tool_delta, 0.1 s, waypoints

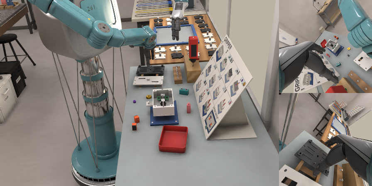R -6 729 1552, 0 100 1, 16 0 99, 96, tips 15 -11 123, 24 105 124, 7 105 125. L 131 522 1405, 0 100 0, 26 0 97, 96, tips 15 12 123, 21 -106 124, 4 -106 125. Base. Camera 1599, -4 51 86, 100 9 0

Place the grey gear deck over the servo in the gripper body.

R502507518500500497500t500500501i501500500m500501500 L500500500500501499500 B501500500
